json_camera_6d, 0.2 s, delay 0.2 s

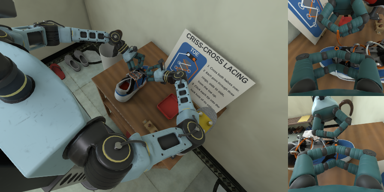R 22 -142 872, -68 -29 67, 70 -52 49, 0, tips 19 -5 109, 19 6 109, -19 5 109, -19 -5 109. L -14 -166 897, 67 65 37, -51 76 -40, 0, tips 19 5 107, 19 -5 108, -19 -5 109, -19 5 109. Base. Camera 820, 9 -43 -90
{"right": {"position": [0.022, -0.142, 0.872], "rotation": [-0.208, -0.802, -0.561, 0.698, -0.523, 0.489], "gripper": 0.000, "thumb": [0.019, -0.005, 0.109], "index": [0.019, 0.006, 0.109], "middle": [-0.019, 0.005, 0.109], "ring": [-0.019, -0.005, 0.109]}, "left": {"position": [-0.014, -0.166, 0.897], "rotation": [0.542, -0.075, -0.837, -0.512, 0.760, -0.399], "gripper": 0.000, "thumb": [0.019, 0.005, 0.107], "index": [0.019, -0.005, 0.108], "middle": [-0.019, -0.005, 0.109], "ring": [-0.019, 0.005, 0.109]}, "base": [0.000, 0.000, 0.000]}

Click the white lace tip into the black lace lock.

{"right": {"position": [0.023, -0.142, 0.873], "rotation": [-0.209, -0.802, -0.560, 0.697, -0.524, 0.490], "gripper": 0.000, "thumb": [0.019, -0.001, 0.106], "index": [0.019, -0.002, 0.103], "middle": [-0.019, -0.001, 0.104], "ring": [-0.019, 0.001, 0.104]}, "left": {"position": [-0.013, -0.163, 0.903], "rotation": [0.549, -0.079, -0.832, -0.511, 0.756, -0.409], "gripper": 0.000, "thumb": [0.019, -0.004, 0.102], "index": [0.019, 0.008, 0.097], "middle": [-0.019, 0.009, 0.097], "ring": [-0.019, -0.008, 0.097]}, "base": [0.000, 0.000, 0.000]}
